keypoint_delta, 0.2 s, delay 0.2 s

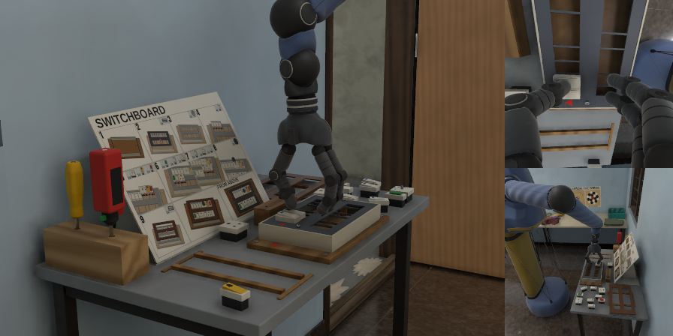R 105 382 1305, 6 100 -4, 84 -8 -54, 53, tips 0 -39 176, 15 37 178, -15 37 179. Camera 467, 0 23 97, 100 2 0

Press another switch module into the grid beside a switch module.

R501510500507501496499499501t500501500i500500500m500500500
